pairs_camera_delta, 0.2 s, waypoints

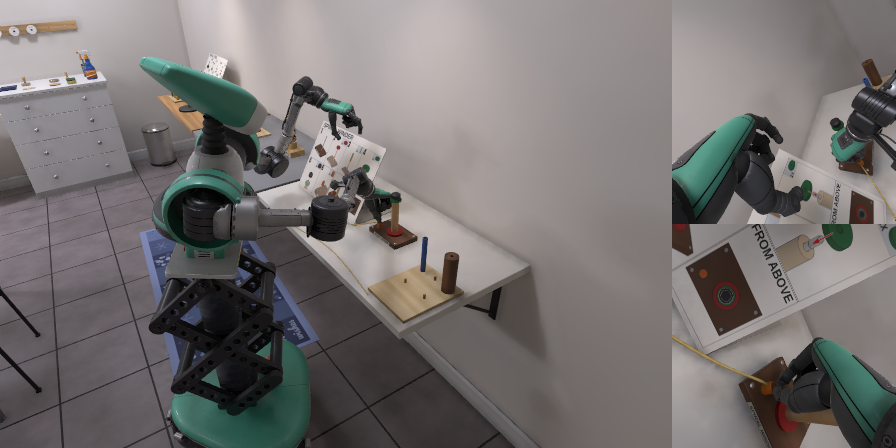R 153 -21 1534, 26 88 38, 52 -47 72, 0, tips 15 40 125, 17 51 125, 7 44 73, -10 40 65, -22 39 59. L 45 -305 1482, 35 83 44, -88 13 46, 43, tips 15 -7 120, 15 -87 121, 6 -43 75, -10 -40 66, -21 -39 60. Base. Camera 840, -4 -85 -52

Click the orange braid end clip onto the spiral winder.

R: position x=+0 y=+1 z=+0 rotation rx=-0.1 ry=+0.0 rz=+0.1 thumb thumb_x=+4 thumb_y=+30 thumb_z=-14 index index_x=+6 index_y=-28 index_z=-15 middle middle_x=+0 middle_y=+0 middle_z=-3 ring ring_x=+0 ring_y=+0 ring_z=-3 little little_x=+1 little_y=+0 little_z=-3 | L: position x=+0 y=+0 z=+0 grip=+1 thumb thumb_x=+0 thumb_y=+0 thumb_z=+0 index index_x=+0 index_y=-1 index_z=+0 middle middle_x=+0 middle_y=+0 middle_z=+0 ring ring_x=+0 ring_y=+1 ring_z=+0 little little_x=+0 little_y=+0 little_z=+0
